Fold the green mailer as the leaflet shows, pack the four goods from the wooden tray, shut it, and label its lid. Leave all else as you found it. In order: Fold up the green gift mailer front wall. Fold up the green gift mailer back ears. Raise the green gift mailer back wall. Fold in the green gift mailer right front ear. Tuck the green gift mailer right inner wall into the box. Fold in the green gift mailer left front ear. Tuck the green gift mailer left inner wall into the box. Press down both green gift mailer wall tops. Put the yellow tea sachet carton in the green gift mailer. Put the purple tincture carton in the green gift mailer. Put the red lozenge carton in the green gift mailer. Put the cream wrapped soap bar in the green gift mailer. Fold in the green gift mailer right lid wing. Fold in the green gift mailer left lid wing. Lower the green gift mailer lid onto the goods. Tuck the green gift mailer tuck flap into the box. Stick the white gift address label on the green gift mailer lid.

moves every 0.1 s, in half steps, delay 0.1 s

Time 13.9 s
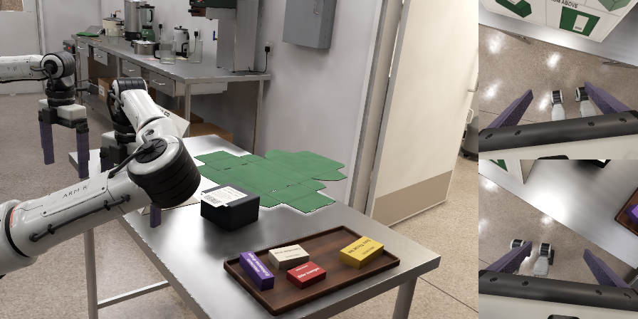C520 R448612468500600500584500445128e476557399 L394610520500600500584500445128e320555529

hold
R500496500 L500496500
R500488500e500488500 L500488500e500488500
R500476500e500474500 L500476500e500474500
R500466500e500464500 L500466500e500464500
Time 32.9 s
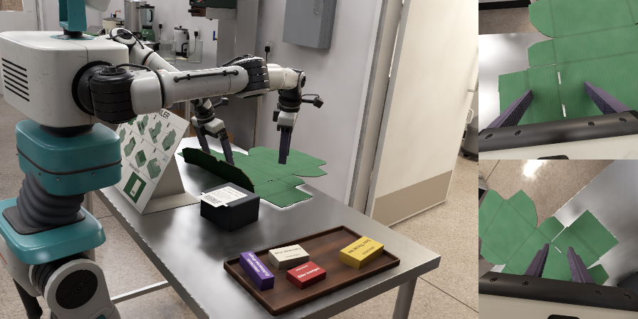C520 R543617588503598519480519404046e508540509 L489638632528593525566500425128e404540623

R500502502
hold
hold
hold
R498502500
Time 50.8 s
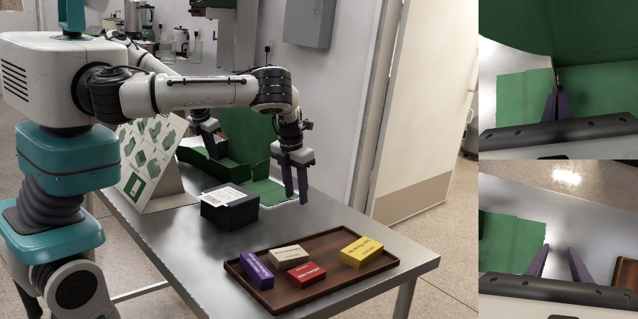C520 R550634549521597514563497422046e518540474 L485638633529592526567500426002e400542626

hold
hold
hold
R493504493
R487506487498502500500
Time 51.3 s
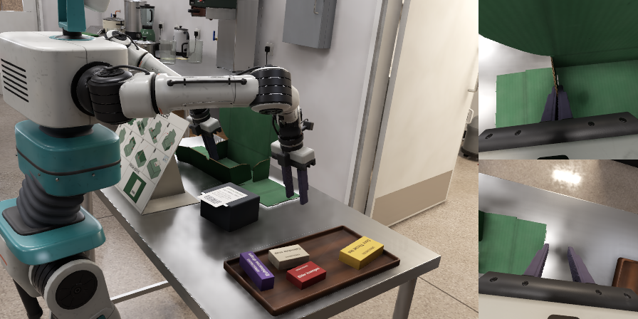C520 R551634550521597514563498422046e518540475 L485638633529592526567500426002e400542626

R491520491496502498500
R498534500
R499528508
R495512511
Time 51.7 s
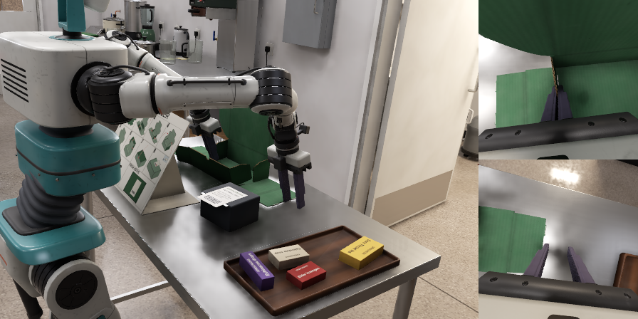C520 R548637548522597512562496422046e518541474 L485638633529592526567500426002e400542626

R493506513
R492506515
R493502513
R495498511
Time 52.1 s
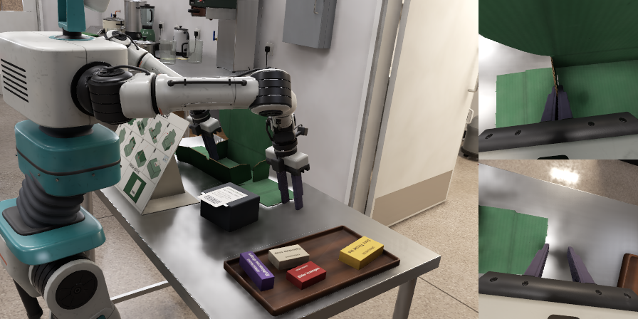C520 R548639549522597512562495421045e518541475 L485638633529592526567500426002e400542626

R495492513
R495484513504498504500
R496482515511498509500
R496482515518498514500
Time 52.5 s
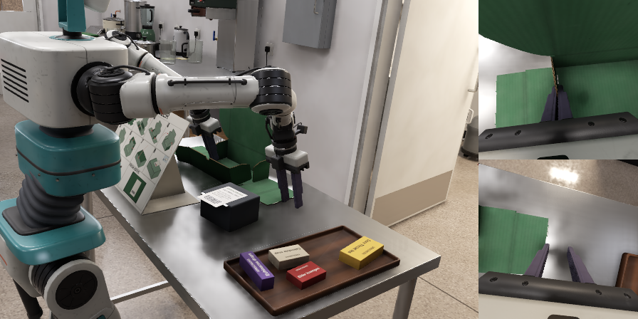C520 R547637549522597511562495421045e518541475 L485638633529592526567500426002e400542626

R494488515518500516500
R492492515518504516500
R492494515518506516500 L496530498
R492494515518508516500
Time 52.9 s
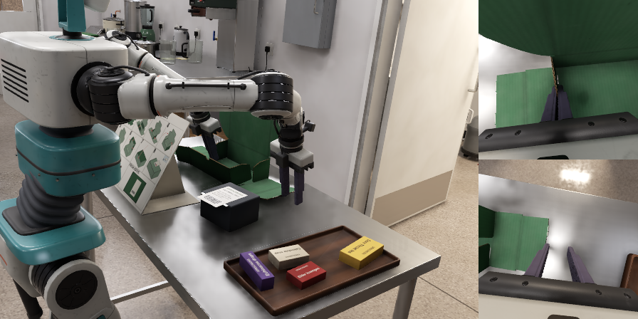C520 R547634550513597522561510421045e518542468 L485638633529592526567500426002e400542626

R490496515516508516500
R488496517516508516500
R488496517516510518500
R486496520516510518500
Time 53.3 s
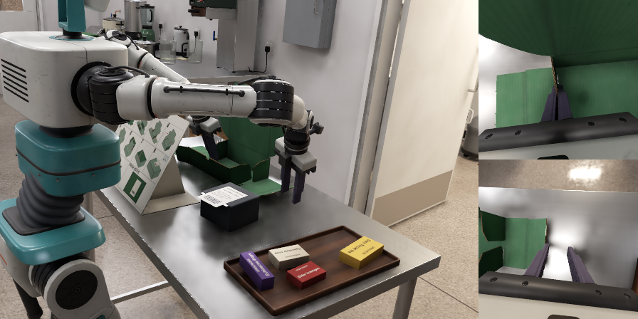C520 R545632550504594533554525420044e518544463 L485638633529592526567500426002e400542626

R484500522514510519500
R483502524514510519500
R480504522512508519500
R482502522512508519500
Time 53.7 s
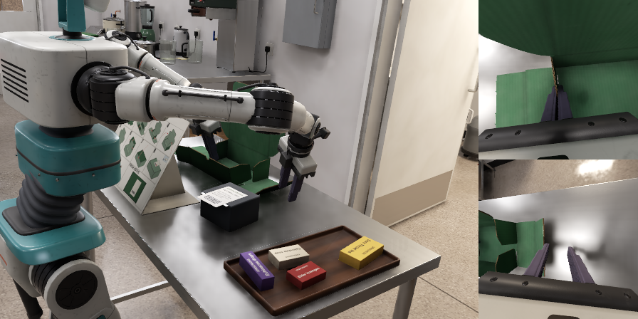C520 R543631553495590543543540419045e518547460 L485638633528592526567500426002e400542626

R474502533512508521500
R465498544510508519500e502506514
R461490547503504512500
R465484544497498506500
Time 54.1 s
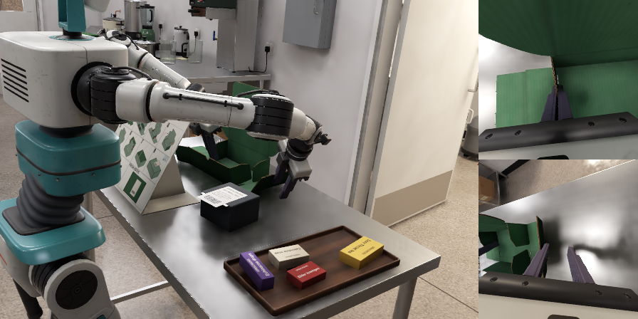C520 R537631559485585551532553421046e518550460 L485638633528592526567500426002e400542626

R465478546493492505500
R465470548493490505500
R465468550497488506500
R466470552499484508500
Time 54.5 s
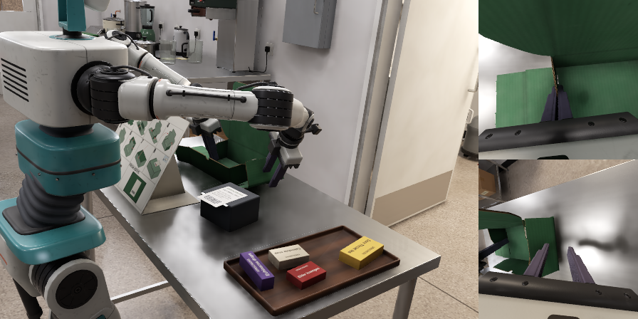C520 R529625568480586547533551421046e518547469 L485638633528592525567500425002e400542626

R466480552499484508500
R467488550499484506500
R473500543498484502500
R476510539496484498500e492496551
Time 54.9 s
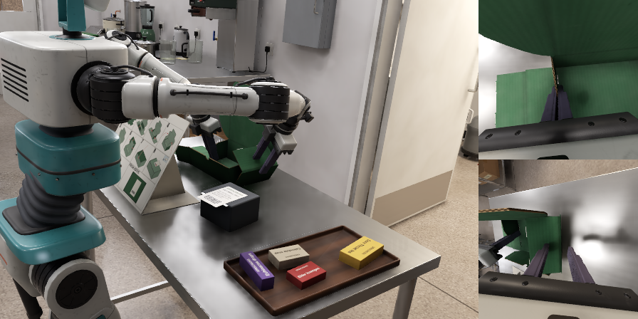C520 R522619579470585544539553425046e518548480 L485638633528592525567500425002e400542626

R480516534495488494500
R483516530495490491500
R489516525493492489500
R490516521490492487500
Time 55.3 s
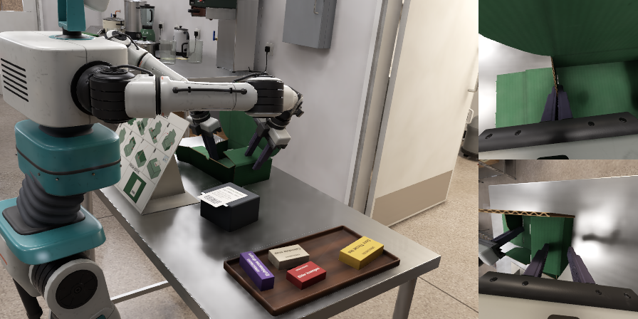C520 R516620586469587538548549428046e516547491 L485638633528592525567500425002e400542626

R494520517484494482500
R493526513478494480500
R495526511482496486500
hold
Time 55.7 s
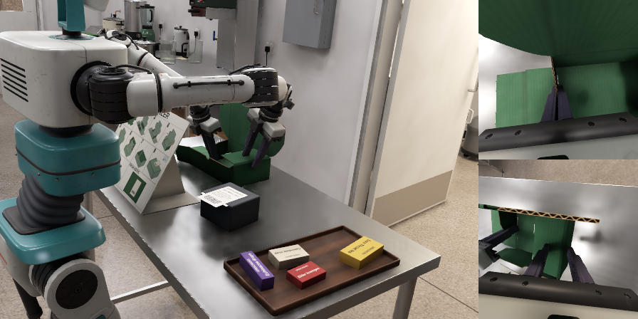C520 R515621589478593528557536426045e513543499 L485638633528592525567500426002e400542626

hold
hold
R507524495493500491540
R516522484490498485540
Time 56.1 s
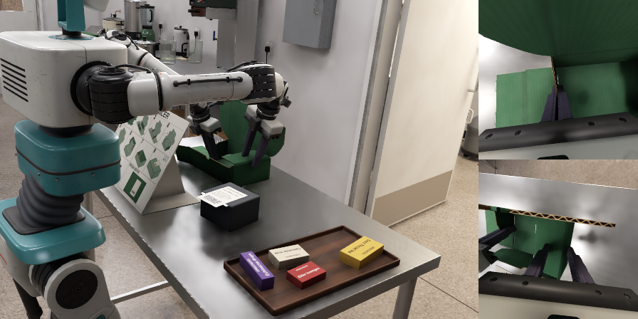C520 R515621589480594526558533426046e512542501 L485638633528592525567500426002e400542626

R525522475492500485540
R529522469496504486540
R521524469497518490540
R504520479496530496537
